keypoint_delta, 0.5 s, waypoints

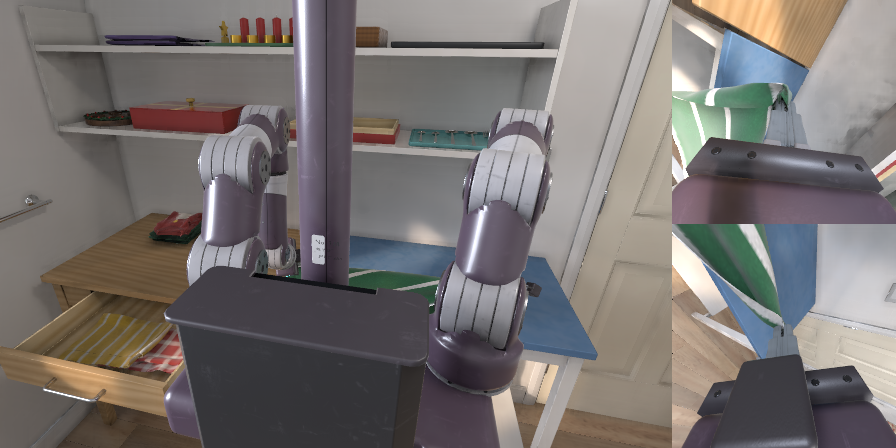R 395 529 790, 37 59 72, 13 -80 59, 2. L -112 537 911, 11 57 82, -13 -81 58, 3. Base. Camera 1537, 0 42 91, 100 -1 0

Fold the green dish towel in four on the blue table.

R530524563488496508488503502 L526532574501505498499497503 B500500500
